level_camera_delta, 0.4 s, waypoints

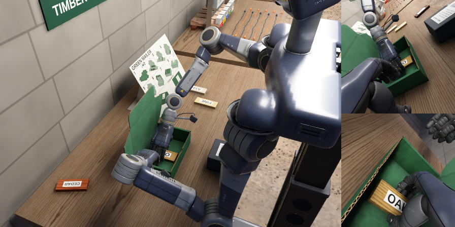R -36 899 833, -8 100 3, -36 0 -93, 46, tips 14 17 124, 21 78 125, 4 78 125, -12 78 121, -28 73 109. L -72 791 644, 5 98 17, -27 17 -95, 63, tips 15 -8 124, 21 -85 125, 4 -86 125, -13 -86 122, -28 -88 110. Base. Camera 1767, -1 63 78, 100 1 0

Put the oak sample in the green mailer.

R500500500500499500510t500494500i500506500m500504500r499506500l500506500 L500500500500500500501t500500500i500500500m500500500r500500500 B500500500
